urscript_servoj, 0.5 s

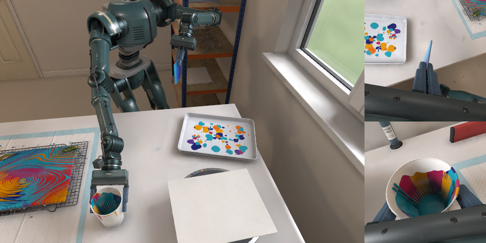R joints 63 44 -55 16 23 -24 -127, 619 -734 923, 55 -67 -50, -77 -64 1, 89. L joints 87 20 -76 108 -97 64 14, 416 -103 1109, 17 -63 -75, -96 -27 1, 1. Torso joints 428. Camera 1032 -900 1634, -45 60 -66, 80 60 1
servoj([1.1001, 0.7593, -0.9544, 0.2845, 0.4051, -0.4251, -2.2095]) # right
rq_move(49) # right
servoj([1.5248, 0.3564, -1.3179, 1.8805, -1.6923, 1.1090, 0.2415]) # left
rq_move(253) # left
set_torso([0.428])

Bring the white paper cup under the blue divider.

servoj([1.0217, 0.9588, -0.9352, 0.6984, 0.4547, -0.6019, -2.1990]) # right
rq_move(58) # right
servoj([1.5244, 0.3568, -1.3178, 1.8800, -1.6921, 1.1086, 0.2405]) # left
rq_move(255) # left
